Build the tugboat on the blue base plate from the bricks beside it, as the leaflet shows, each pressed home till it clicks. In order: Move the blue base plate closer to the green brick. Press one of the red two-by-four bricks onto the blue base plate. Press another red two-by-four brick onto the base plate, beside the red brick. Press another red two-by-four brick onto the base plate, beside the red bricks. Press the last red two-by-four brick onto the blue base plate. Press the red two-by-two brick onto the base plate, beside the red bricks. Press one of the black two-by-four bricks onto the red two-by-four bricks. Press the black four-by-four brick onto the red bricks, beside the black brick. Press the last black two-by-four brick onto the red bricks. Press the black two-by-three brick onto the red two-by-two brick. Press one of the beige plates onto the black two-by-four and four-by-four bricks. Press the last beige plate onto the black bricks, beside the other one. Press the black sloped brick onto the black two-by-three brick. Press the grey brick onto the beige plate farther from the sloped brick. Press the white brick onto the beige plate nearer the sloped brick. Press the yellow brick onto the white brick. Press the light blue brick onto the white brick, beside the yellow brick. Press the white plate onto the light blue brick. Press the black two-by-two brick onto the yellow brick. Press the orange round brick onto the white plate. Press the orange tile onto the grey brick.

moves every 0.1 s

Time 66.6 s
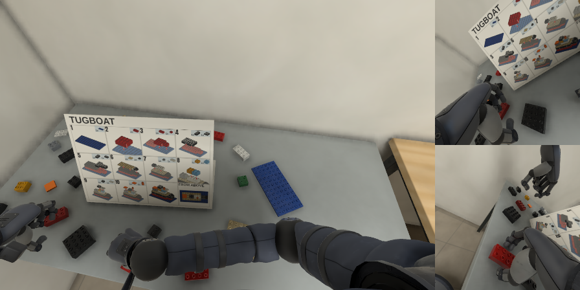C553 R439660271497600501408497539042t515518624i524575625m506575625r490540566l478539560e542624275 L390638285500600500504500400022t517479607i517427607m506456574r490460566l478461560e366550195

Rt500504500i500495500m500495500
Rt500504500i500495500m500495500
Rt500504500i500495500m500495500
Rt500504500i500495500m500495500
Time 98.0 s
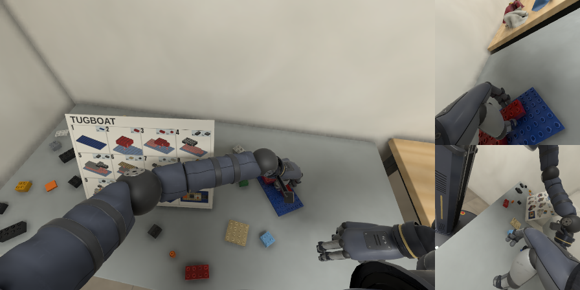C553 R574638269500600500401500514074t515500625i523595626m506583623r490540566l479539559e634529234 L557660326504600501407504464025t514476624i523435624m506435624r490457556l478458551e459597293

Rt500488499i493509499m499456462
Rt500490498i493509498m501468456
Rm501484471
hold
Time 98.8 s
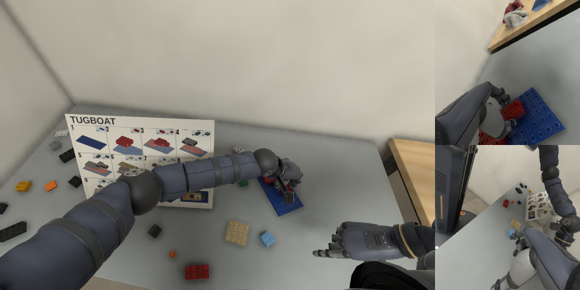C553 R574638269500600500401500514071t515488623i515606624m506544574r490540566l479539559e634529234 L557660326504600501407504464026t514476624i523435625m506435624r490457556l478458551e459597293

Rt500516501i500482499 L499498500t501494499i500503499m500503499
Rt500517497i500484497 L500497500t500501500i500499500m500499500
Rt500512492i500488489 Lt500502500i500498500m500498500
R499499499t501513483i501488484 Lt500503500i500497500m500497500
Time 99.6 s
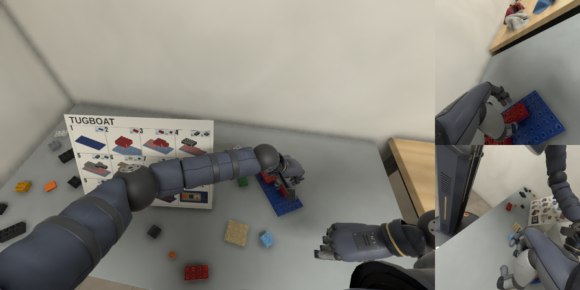C553 R567639268500600500400500503026t516518609i516575609m506544574r490540566l479539559e634531238 L556654326503600501407503464042t515483624i524426625m506426625r490458559l478459554e456596294

R469503498500483500500t500502498i500499498r500500501 L493469496l500502503
R469503498500482500500t501501498i501498499m500500501r500500501 L485465490r500500503l500500502
R471504498500482500500t500501499 L476466484r500500502l500500502e469489510
R472503498500482500500t500505499i501493498m500500498r500501498l500500499 L468472479500500501500m500499501r500500502l501501503
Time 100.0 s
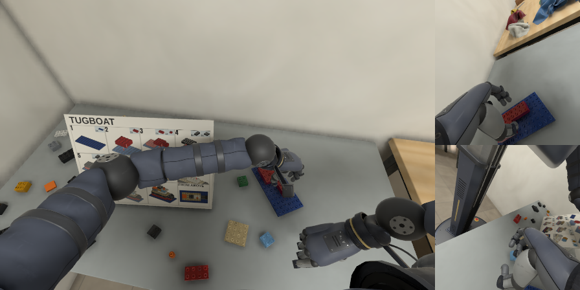C553 R554640267500600500403500475023t516520606i517573608m506544575r490540566l479539559e636544250 L548639321504600501407504464043t515483624i524425625m506425625r490459564l478460558e447591298

R472503498500482500500t500501500i499500500m500500499r500501500l500500501 L462480475
R472503499500482500500t500503499i500497499r500500499l501500500 L458488473
R473503499500482500500t500499500i499503501m500500501r500500501l500500501 L456494472499499501500r500501501
R473503498500482500500 L456498472
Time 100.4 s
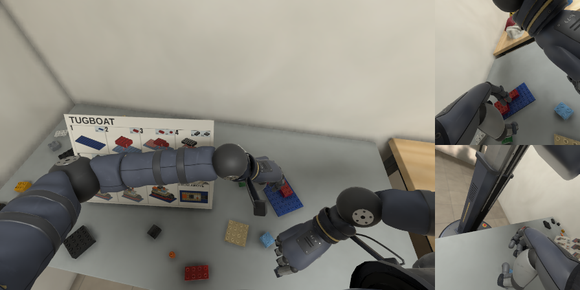C553 R542642267500600500414500449020t516522606i517571607m506543574r490540566l479539559e633563261 L530634309503600502407503463043t515483624i524425625m506424626r490459566l479461560e428592296

R471503498500482500500 L456500473
R469504498500482500500i500501500 L455501475
R466504498500483500500 L454502476499500501500e455496482
R461504498500487500500 L452503478
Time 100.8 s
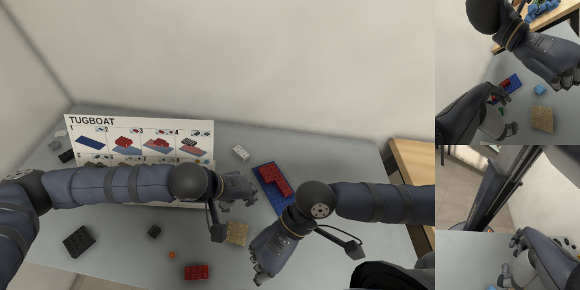C553 R528643266500600500430500429022t516521606i517573607m506544574r490541566l478539560e622582275 L509634298502600501407503462043t515483624i524425625m506424626r490460566l479461560e408592289

R456505497500491500500 L451502482499500501500
R451506496500495500500 L451502484
R449506497 L451502486
R451507497 L450503489499500501500
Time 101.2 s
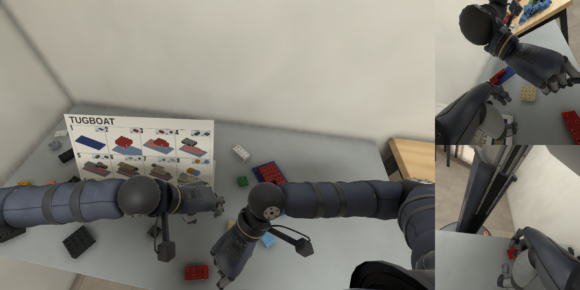C553 R506646265500600500435500424022t516521606i517573607m506544574r490541566l478539560e601600288 L488635291502600501407502462043t515483624i524425625m506424626r490460566l479461560e387587275

R455509497 L449503492
R462511497 L449502494500499501500e461470459
R470514498 L450502496
R480518498 L450503498
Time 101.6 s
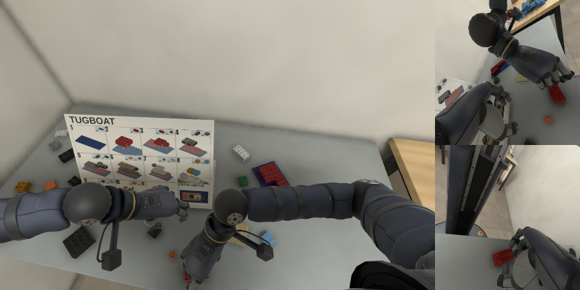C553 R491652264501600500435500424022t516521606i517573607m506544574r490541566l478539560e583609292 L465635289501600501408501461043t515483624i524425625m506424626r490460566l479461560e370575256

R489519499 L449504500
R496516500 L449503501499500501500
R500512500 L451503501
R501507500 L455502501
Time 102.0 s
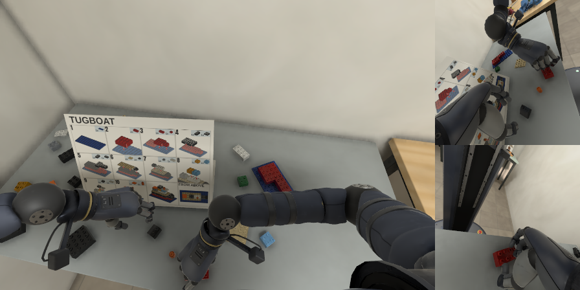C553 R489658264500600500435500424022t516521606i517573607m506544574r490541566l478539560e581611290 L443637289500600500408500461043t515483624i524425625m506424626r490460566l479461560e362562237

L460502501
L468502501
L477502500
L488501500
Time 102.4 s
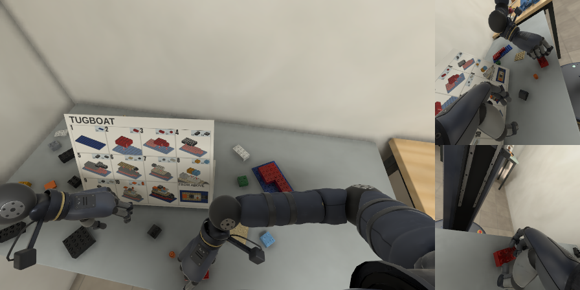C553 R489658264500600500435500424022t516521606i517573607m506544574r490541566l478539560e581611290 L430637289500600500408500461043t515483624i524425625m506424626r490460566l479461560e360557228

L496500500500499500500
hold
hold
R499502499
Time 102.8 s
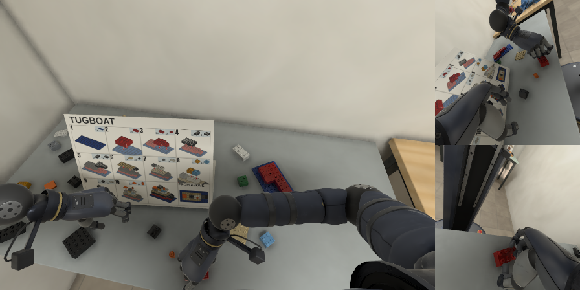C553 R489658264500600500435500424022t516521606i517573607m506544574r490541566l478539560e581611290 L430637289501600500408501460043t515483624i524425625m506424626r490460566l479461560e360557227

R498505499
R499506499
R500506500
R500505500
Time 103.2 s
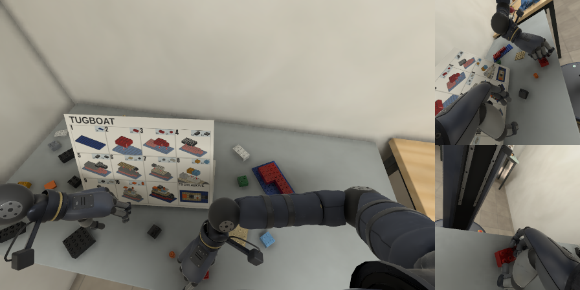C553 R489661263500600500435500424022t516521606i517573607m506544574r490541566l478539560e580612289 L430637289501600500408501460043t515483624i524425625m506424626r490460566l479461560e360557227

R500503500
R500502500
hold
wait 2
Rt501504500i500495500
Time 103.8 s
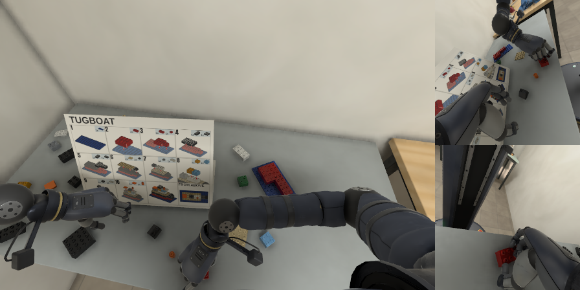C553 R488662263500600500435500424022t516521606i517573607m506544574r490541566l478539560e580612289 L430637289501600500408501460043t515483624i524425625m506424626r490460566l479461560e360557227

R500501500
Rt501504500
Ri501495500
Rt500497500
Rt500498500i500500501
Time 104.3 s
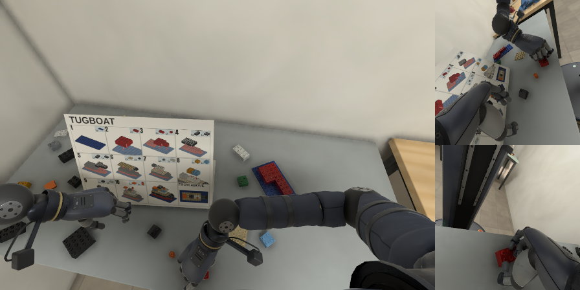C553 R488662263500600500435500424016t517524606i517567608m506544574r490541566l478539560e580612289 L430637289500600500408501460043t515483624i524425625m506424626r490460566l479461560e360557227

Rt500503499i500498499m500500499r500500499l501500499
Ri500498499m500500498r500500497l501500498
Rt500505499i500497499m500500497l501500497
Rm500500497r500500497
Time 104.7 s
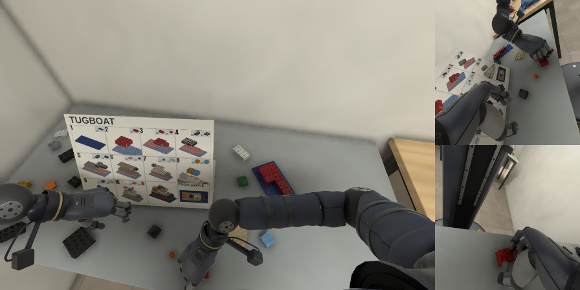C553 R488662263500600500435500424015t517525606i517567607m506544572r490541564l479539558e580612289 L430637289500600500408501460043t515483624i524425625m506424626r490460566l479461560e360557227

Rt500503499i501495499l500501498
hold
hold
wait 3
R500493500
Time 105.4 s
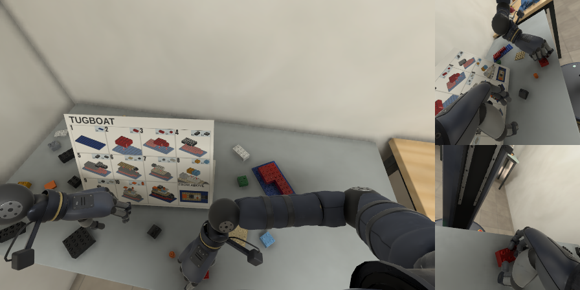C553 R488662263500600500435500424015t517525607i518567608m506544570r490541562l479540556e580612289 L430637289500600500408501460043t515483624i524425625m506424626r490460566l479461560e360557227

R501484501500501500500
R504476508500505500500
R509473516500510500500t500504498i501494497m500500498r500501499l500500499
R514476525500513500500t500506498i501492497r500501498
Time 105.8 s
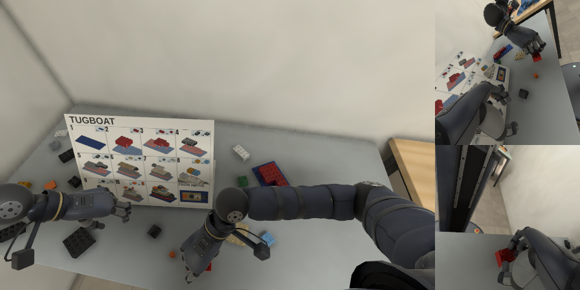C553 R491651268500600500427500432015t517525607i518567608m506544569r490541562l479540556e584609291 L430637289501600500408501460043t515483624i524425625m506424626r490460566l479461560e360557227

R516482531500513500500
R514488528500511500500
R511493521500507500500t500508497i501491496m500500498r500500498l500500499
R506497512500504500500
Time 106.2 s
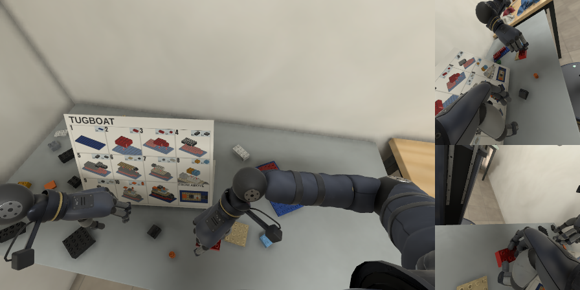C553 R497646279500600500418500443015t517525607i517567608m506544567r490541560l478540555e593603291 L430637289501600500408501460043t515483624i524425625m506424626r490460566l479461560e360557227

R502499504t500509496i502489495m500501498l500501498
Rt501510496m500501498r499501498
hold
Rt501511495i502488494m500500498l500500499 B500500499
B500500490
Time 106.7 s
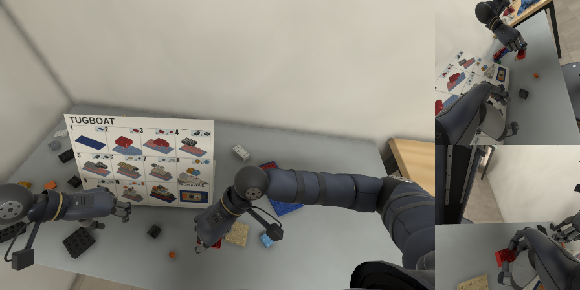C553 R497646280500600500418500443015t517525607i517567608m506545565r490542558l478541553e594603291 L430637289500600500408501460043t515483624i524425625m506424626r490460566l479461560e360557227

Rt501512495i503487494m500500498r500501499l500501499 B500500473
L501500501 B500500455
B500500444
L502500501500501501500 B500500441
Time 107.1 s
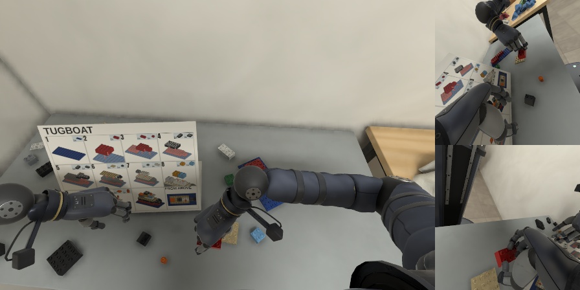C553 R497646280500600500418500443015t517525607i519567608m506545563r490543557l478542552e594603291 L430637290501600500408501460043t515483624i524425625m506424626r490460566l479461560e360557227

R501500500 B500500446
L500500499500500500500 B500500458
B500500476
L499500499
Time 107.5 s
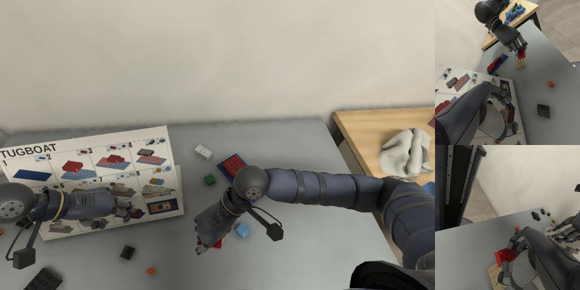C553 R497646280500600500418500443015t517525607i519567608m506545563r490543557l478542552e594603291 L430637290500600500408500461043t515483624i524425625m506424626r490460566l479461560e360557227

L498500499
hold
R499500500
R500500500
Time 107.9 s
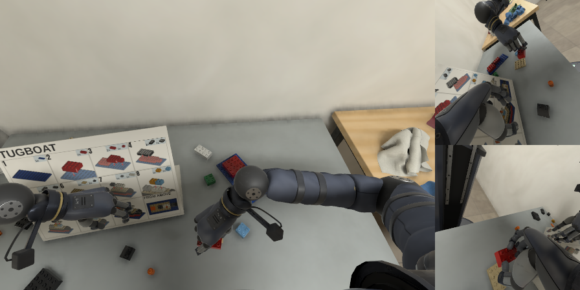C553 R497646280500600500418500443015t517525607i519567608m506545563r490543557l478542552e594603291 L430638290500600500408500461043t515483624i524425625m506424626r490460566l479461560e360557227

hold
hold
hold
R506500510500504500500
R512500522500508500500
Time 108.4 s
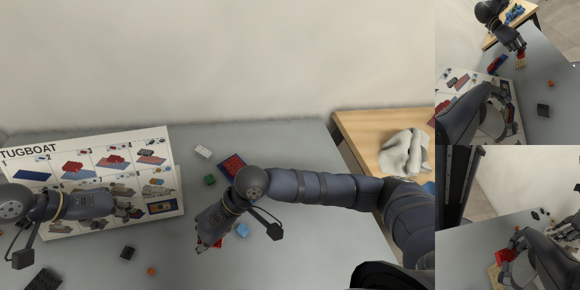C553 R498646281500600500416500445015t517525607i519567608m506545563r490543557l478542552e595602291 L430638290500600500408500461043t515483624i524425625m506424626r490460566l479461560e360557227

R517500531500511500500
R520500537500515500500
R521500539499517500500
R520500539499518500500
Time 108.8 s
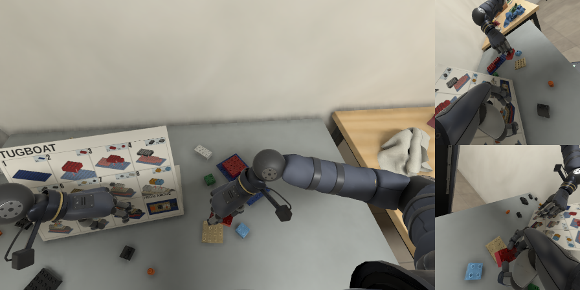C553 R506646297500600499407500464015t517525607i519567608m506545563r490543557l478542552e604597288 L430638289500600500408500461043t515483624i524425625m506424626r490460566l479461560e360557227

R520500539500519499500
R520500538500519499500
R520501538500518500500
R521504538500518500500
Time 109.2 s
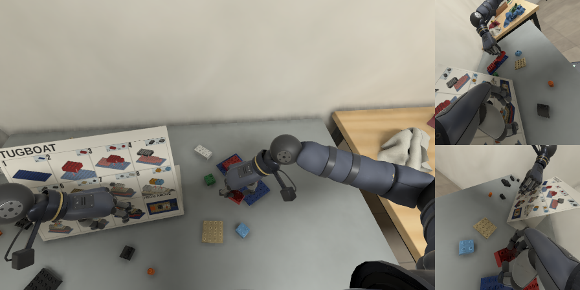C553 R515646314500600499400500493015t517525607i519567608m506545563r490543557l478542552e610593285 L430638289500600500408500461043t515483624i524425625m506424626r490460566l479461560e360557227

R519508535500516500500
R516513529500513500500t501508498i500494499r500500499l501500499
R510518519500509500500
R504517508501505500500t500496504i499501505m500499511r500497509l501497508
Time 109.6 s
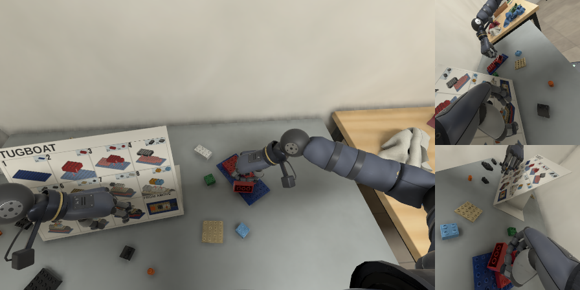C553 R522652327500600498401500513000t518539603i520553603m506545563r490543556l478542551e611593283 L430637289500600500408500461043t515483624i524425625m506424626r490460566l479461560e360557227

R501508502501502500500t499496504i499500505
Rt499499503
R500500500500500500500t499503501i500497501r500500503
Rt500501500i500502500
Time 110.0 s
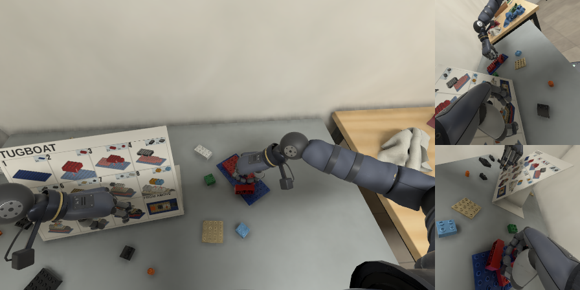C553 R522654327500600498401500515000t517537606i519553608m507543574r490540566l479539559e611593283 L430638290500600500408500461043t515483624i524425625m506424626r490460566l479461560e360557227

R500496499t500491501i498513499
R500490499t499483500i498517500
R501484499t499486501i498515500
R503480497t499491500i499509500
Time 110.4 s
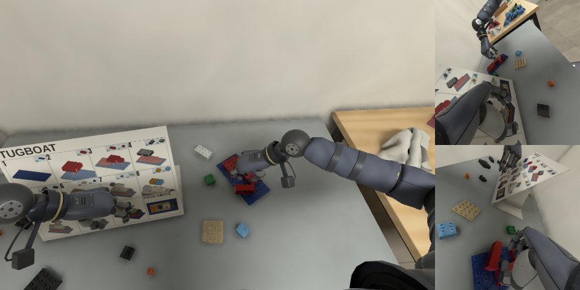C553 R522650327500600498401500515017t517524607i517568608m506544574r490540566l479539560e612592283 L430638289500600500408500461043t515483624i524425625m506424626r490460566l479461560e360557227

R506477495501500500500t500497500
R508476493501499500500
R508479492i500501500
R506483494
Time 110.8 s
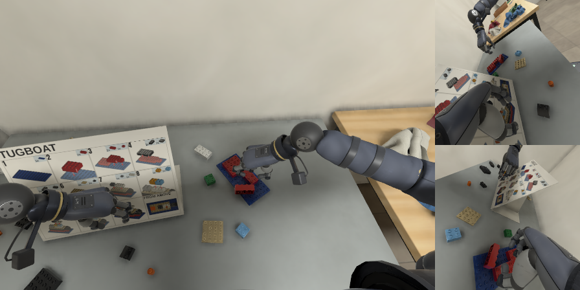C553 R525640324500600500401500514022t517521607i517572608m506544574r490540566l479539560e616587281 L430638290500600500408500461043t515483624i524425625m506424626r490460566l479461560e360557227

R504489497501500500500
hold
hold
hold
Rt500499502i499502503
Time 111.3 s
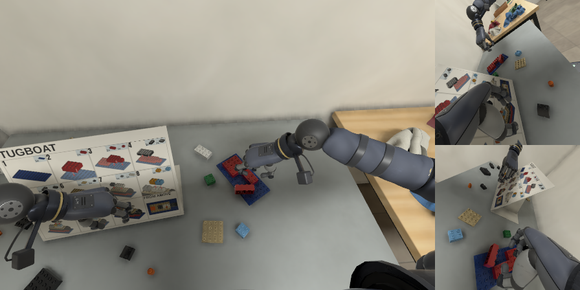C553 R527638323500600500401500514022t517521607i517573608m506544574r490540566l479539560e618585281 L430638289500600500408500461043t515483624i524425625m506424626r490460566l479461560e360557227

R500500499t501493510i498510512
Rt501482516i498522516
R500500500t498472514i500528512
Rt500474507i501518505
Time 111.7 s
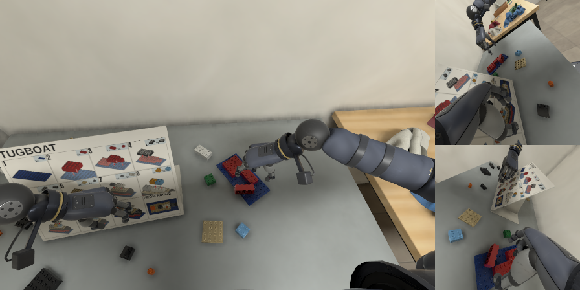C553 R526638323500600500401500514058t517499624i515601625m506544574r490540566l479539560e618585281 L430638289500600500408500461043t515483624i524425625m506424626r490460566l479461560e360557227

Rt499484500
Rt499494499i500503499
hold
hold
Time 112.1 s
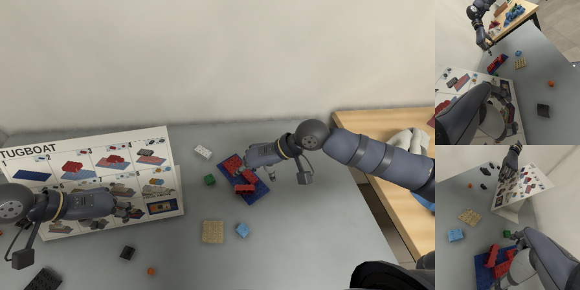C553 R526638323500600500401500514071t515488623i515605624m506544574r490540566l479539560e618585281 L430638289500600500408500461043t515483624i524425625m506424626r490460566l479461560e360557227

R498504501493498500500t500502501i500498501
R495508502486497501500t500509501i500489501
R494509503484497501500t500510501
R495508503484497501500t500506501i500496501
